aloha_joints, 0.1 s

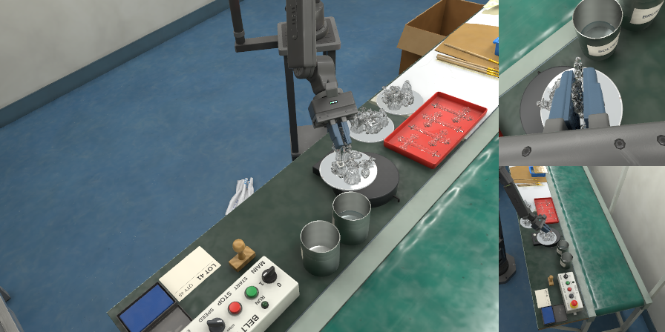R joints 5 38 109 140 24 26, 538 39 912, 79 20 -59, 24 -97 0, 8. Camera 1250 -68 1550, -71 -11 -69, -3 99 -14
[0.087, 0.655, 1.897, 2.441, 0.420, 0.455, 0.08]

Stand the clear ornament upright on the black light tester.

[0.026, 0.671, 1.899, 2.481, 0.432, 0.418, 0.07]
